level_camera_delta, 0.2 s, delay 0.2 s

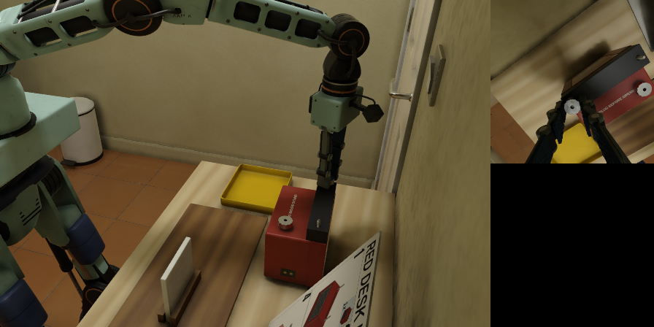R 173 486 741, 0 100 0, -59 0 -80, 26. Base. Camera 660, 0 53 85, 100 0 0

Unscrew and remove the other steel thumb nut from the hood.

R501500500500549500516 B500500500
